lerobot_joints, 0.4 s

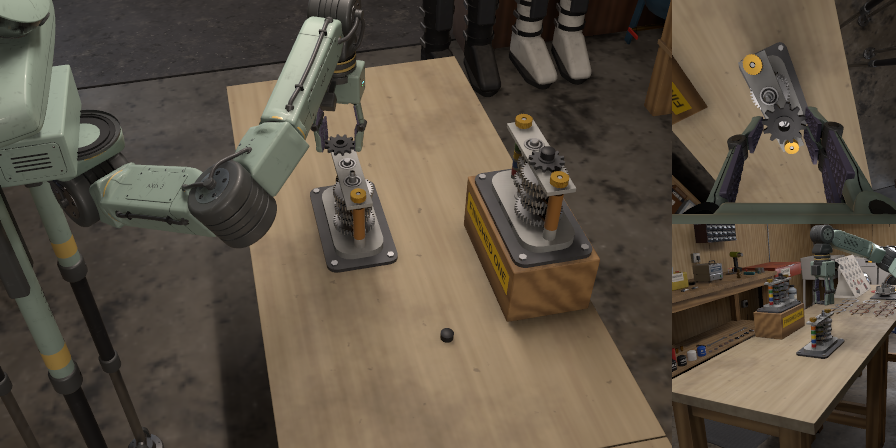R joints 54 108 -66 105 115 -107 -7, 651 22 206, 0 1 -100, -92 40 0, 52. Torso joints 606. Base. Camera 459 -1108 1054, 11 73 -68, 98 -19 -4
{"j1.pos": 54.1, "j2.pos": 108.1, "j3.pos": -65.5, "j4.pos": 105.5, "j5.pos": 115.4, "j6.pos": -107.1, "j7.pos": -7.1, "grip.pos": 44, "t1.pos": 605.9, "forward.pos": 0.0, "left.pos": 0.0, "turn_left.pos": 0.0}

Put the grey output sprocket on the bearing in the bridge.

{"j1.pos": 58.1, "j2.pos": 108.3, "j3.pos": -69.0, "j4.pos": 105.3, "j5.pos": 113.8, "j6.pos": -103.9, "j7.pos": -13.3, "grip.pos": 33, "t1.pos": 606.9, "forward.pos": 0.2, "left.pos": -0.1, "turn_left.pos": 0.0}
